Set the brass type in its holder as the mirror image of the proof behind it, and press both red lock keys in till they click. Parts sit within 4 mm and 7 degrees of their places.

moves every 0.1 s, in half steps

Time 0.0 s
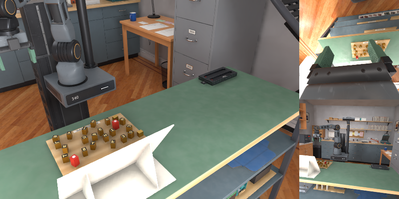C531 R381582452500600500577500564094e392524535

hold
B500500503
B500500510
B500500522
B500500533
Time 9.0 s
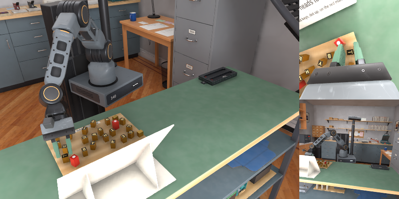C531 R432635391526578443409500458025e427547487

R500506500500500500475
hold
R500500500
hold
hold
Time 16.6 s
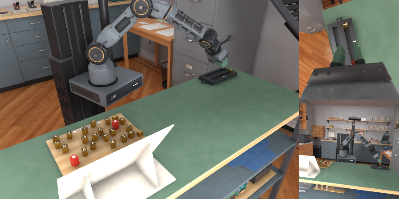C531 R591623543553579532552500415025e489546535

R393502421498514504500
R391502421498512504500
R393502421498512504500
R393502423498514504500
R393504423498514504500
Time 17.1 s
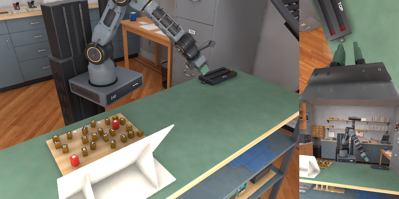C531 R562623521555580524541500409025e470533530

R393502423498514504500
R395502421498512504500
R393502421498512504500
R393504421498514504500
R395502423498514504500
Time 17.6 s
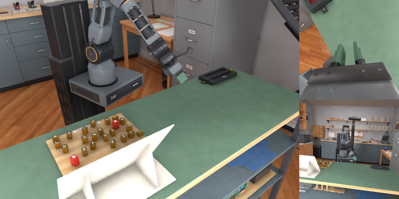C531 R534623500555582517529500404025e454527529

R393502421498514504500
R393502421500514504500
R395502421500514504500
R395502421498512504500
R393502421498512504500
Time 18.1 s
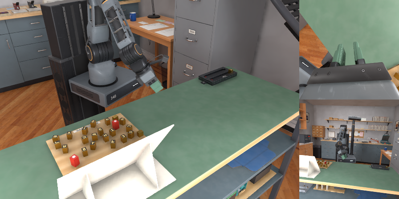C531 R506623478555583509517500401025e444526527

R393502421501514506500
R393502419501514506500
R393502419498514504500
R393502419498514504500
R393502421500514504500
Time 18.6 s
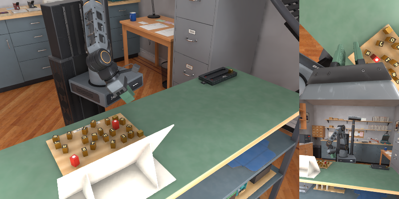C531 R477623456553585502504500400025e439527520

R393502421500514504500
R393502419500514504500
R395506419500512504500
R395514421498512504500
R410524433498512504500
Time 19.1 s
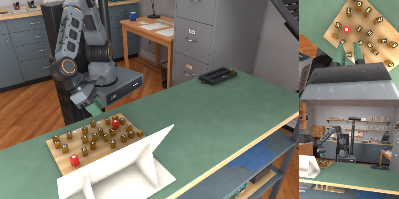C531 R449624435551586496492500400025e431533506

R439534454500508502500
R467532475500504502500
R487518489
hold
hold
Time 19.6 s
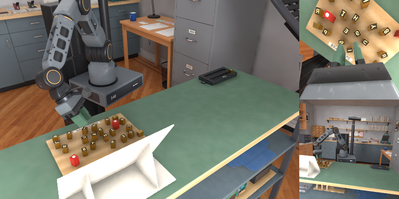C531 R440630428550587494488500401025e427537499

hold
R500508502500502500500
R500516504
R500522504
R500524502
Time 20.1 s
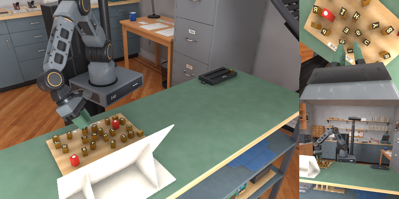C531 R440633429550587494487500401025e427538498

R500522500
R500516500
R500510500
R500506500500500500475
hold
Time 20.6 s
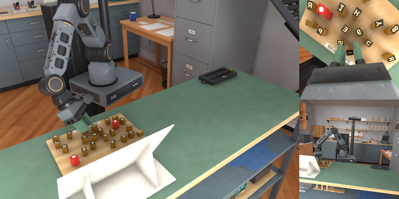C531 R441637429550587494487500401025e426539496

hold
hold
hold
hold
R500496500
R500472500
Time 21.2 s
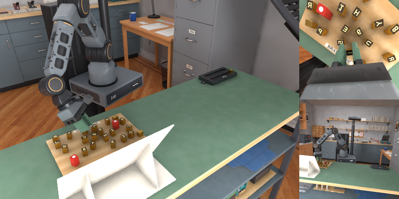C531 R440637429550587494487500401019e426539496

R506448503
R533436523500496500500
R563440546500492500500
R587460565500488500500
R600482574500486500500
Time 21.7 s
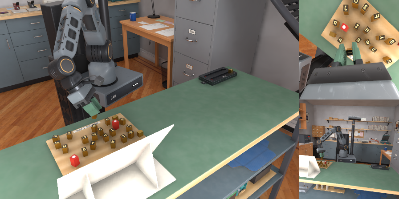C531 R452623438549587496492500400019e432531509

R605496575500486500500
R605500577502486498500
R605500577502486498500
R605500577500486500500
R605500577500486500500
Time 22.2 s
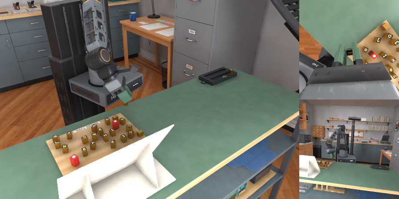C531 R480623459549587502505500400019e440527522

R607500577500486498500
R605500577502486498500
R605498575502488500500
R605498577500488500500
R607500577500486498500
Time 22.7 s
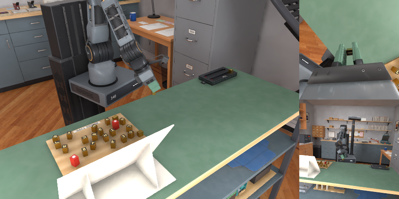C531 R508623481548587508517500401019e445526529

R607500577500486498500
R607500575502486498500
R605498575502486498500
R607500577500486500500
R607500577500486500500
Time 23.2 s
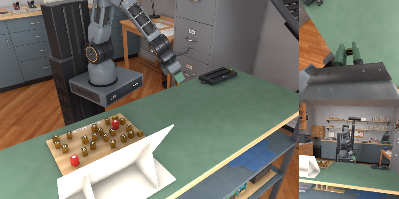C531 R536623502547587515530500405019e455528530

R607500577500486498500
R607500577502486498500
R607500577502486498500
R607500575500486498500
R609500577500486498500
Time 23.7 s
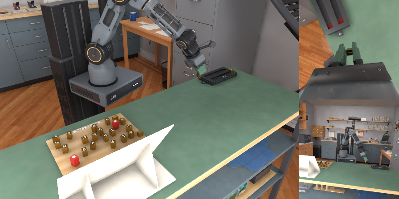C531 R564623524545587521542500409019e473534532

R609500577500486500500
R607500577502486500500
R607500577502488498500
R607502577500488498500
R605508575500486498500
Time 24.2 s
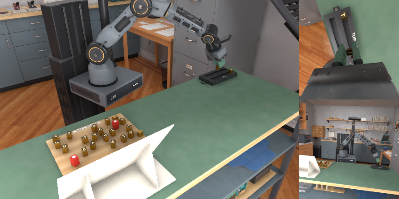C531 R592622545542587526553500415019e493549538

R598516570502486498500
R574528550502492498500
R546534531500496498500
R522524514
R506510503500498500500
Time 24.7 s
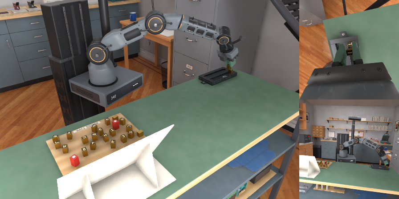C531 R609629558540587529559500419019e506568542

hold
hold
hold
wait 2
R502498498
hold
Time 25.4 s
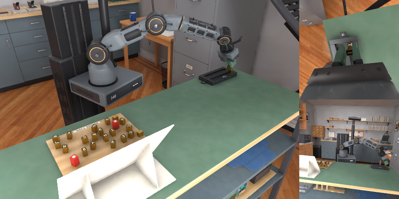C531 R609629557540587530560500420019e506569542

hold
hold
R498514500
R500524500
R500526500
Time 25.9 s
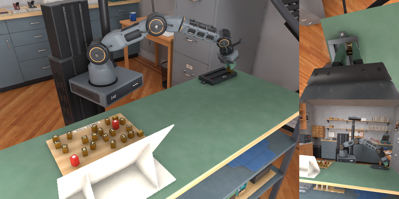C531 R609632557540587530560500420019e506570542

R502520500
R500518500
R500516500
R500510500
hold
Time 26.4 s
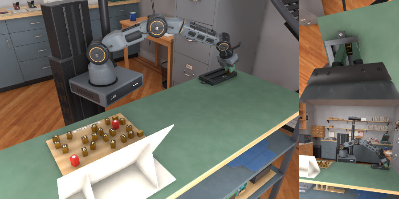C531 R609636557540587530560500420019e507572542

hold
R500502500500500500510
R500502500500500500506
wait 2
R500484500
R498456498
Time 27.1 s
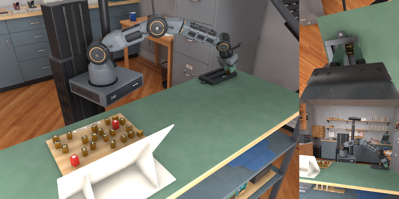C531 R609635557540587530560500420025e507571542

R476442484500496500500
R439446458500490500500
R407460436500486500500
R392480427500484500500
R387496426500484500500
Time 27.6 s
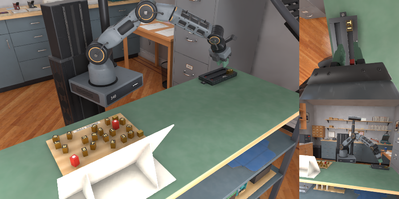C531 R592624545538586533567499425025e494551536

R387502424500484502500
R387500424500484502500
R385500424500484502500
R387500424500484502500
R387502424500484502500
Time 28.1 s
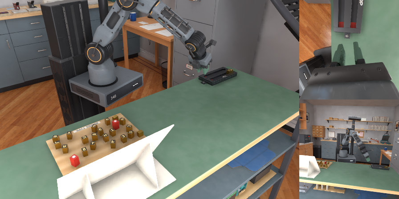C531 R562623524533586538577500436025e477537528

R387502424500482502500
R387500424500482502500
R385500424500484502500
R387502424498484500500
R387502424498484500500
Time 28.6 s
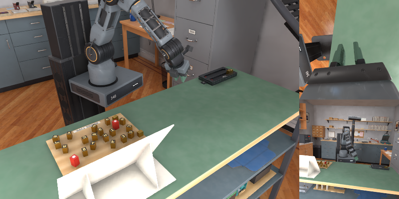C531 R532624503527586543585499448025e462532522

R387502424500482502500
R387502424500482502500
R387500424500484502500
R385500424500484502500
R387502422500484502500
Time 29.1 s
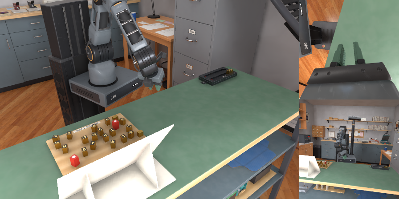C531 R502624482520586546592500461025e453531515

R387502422498482502500
R387500422498482502500
R387500422500484500500
R385502422500484500500
R385502422500482502500
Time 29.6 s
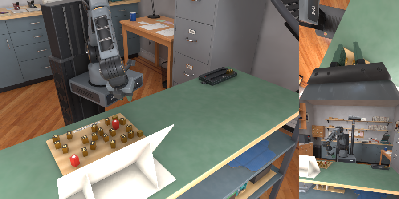C531 R475623463514586549597499474025e445534504

R387502424500482502500
R387502422498484502500
R385502422498484502500
R385502422500484502500
R385502422500484500500
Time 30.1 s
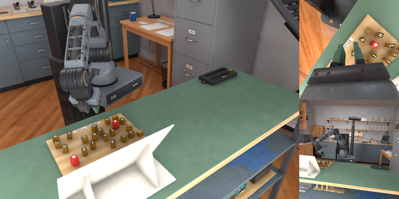C531 R442623439505586550600500490025e436543490

R387506422500484500500
R389512425498484502500
R407524436498486502500
R433536455500490502500
R463534476500494502500
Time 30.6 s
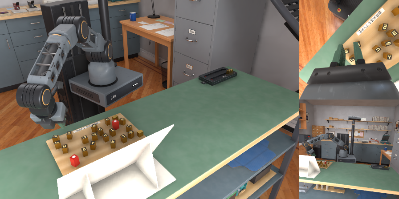C531 R417628422499586550600500502025e426560477

hold
R496504498
hold
hold
hold
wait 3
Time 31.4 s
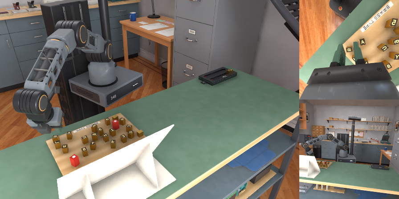C531 R415630420498587550600500504025e426562476

R496508502
R492516503
R494522503
R498524502
R500522500
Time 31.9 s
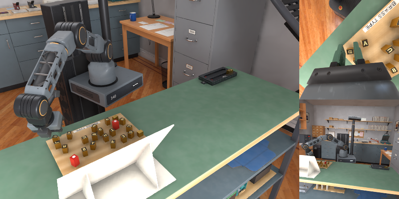C531 R414635421498586550600500504025e425563475

R500516500
R500510500
R500504500500500500475
hold
R500500500
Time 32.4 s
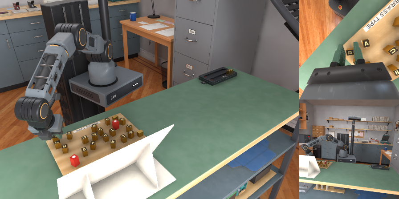C531 R414637421498586550600500504025e425564474

hold
hold
hold
R500496500
R500472500
R506446503500502500500
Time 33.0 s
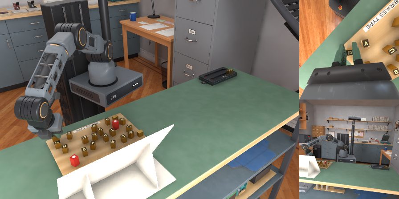C531 R414635421498586550600500504019e425563475

R535434524500506500500
R569440547500510500500
R595460564500512500500
R606484573500516500500
R611496577502518498500
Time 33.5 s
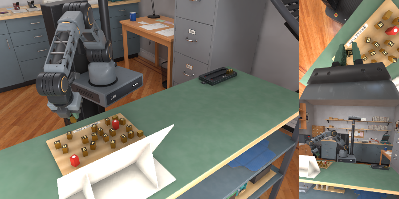C531 R432623434502587549600501494019e433546487

R613498576502516498500
R615498576500516500500
R615500576500516500500
R613500576502518500500
R613500576502518498500
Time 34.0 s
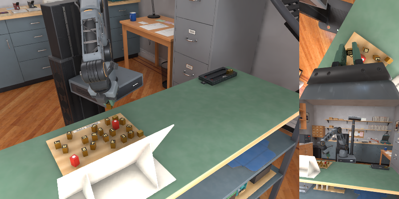C531 R462623455510587549598501479019e443536502

R613500574500516498500
R613500574500516500500
R613500574502516500500
R613500576502518498500
R613498576500518498500
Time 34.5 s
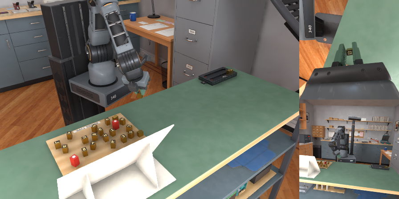C531 R492623476517587547594501465019e450531513

R613498576500516498500
R613500574500516500500
R613500574500518500500
R613500576500518498500
R613500576502516498500
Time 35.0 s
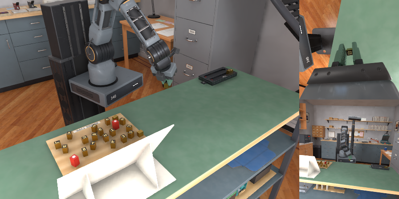C531 R522622497524587543587500451019e458530521

R615500574502516498500
R615500574500518498500
R613500574500518500500
R613500574500516500500
R615502574500516498500
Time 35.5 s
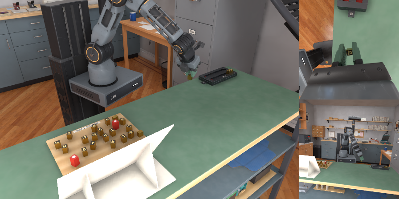C531 R552622518530587539579501439019e471534526

R615500576500518498500
R615500576502518498500
R613500574502516498500
R613500574500516498500
R613502576500516498500
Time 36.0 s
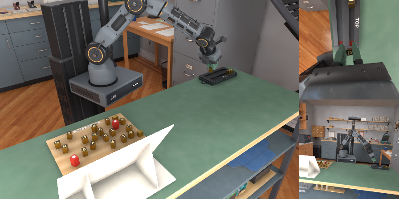C531 R582622538536587534569500428019e487545533

R613508574500516498500
R606514569500516498500
R578526554500512498500
R550534535502508498500
R524524516
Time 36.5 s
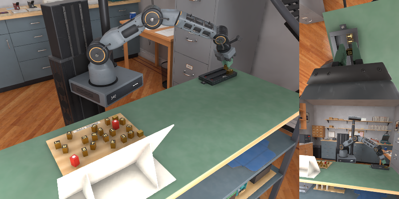C531 R603626554539587530561500420019e503563540

R509510505500502500500
hold
hold
hold
hold
R500512498
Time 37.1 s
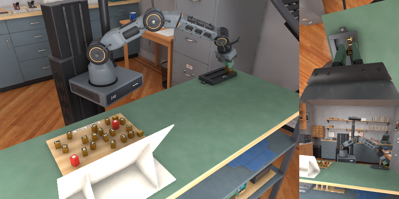C531 R605629555540587530559500420019e503564541

R502524498
R502526500
R502522500
R500518502
R502516502
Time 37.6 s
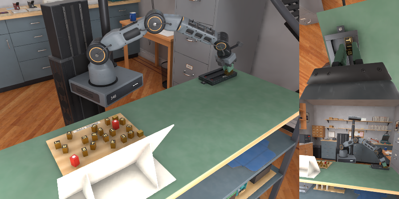C531 R606635555540587530559500420019e505567541

R500510502
hold
R500502500500498500500
hold
hold
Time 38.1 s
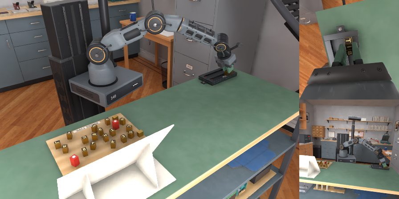C531 R606636555540587530560500420019e505567541

R500502500500500500510
R500502500500500500506
hold
hold
R500496500
R500472498
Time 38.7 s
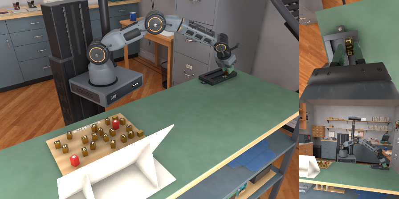C531 R606636555540587530560500420025e505567541

R493448493
R462442468500504500500
R427450441500506500500
R408470425500506500500
R401490420500506500500
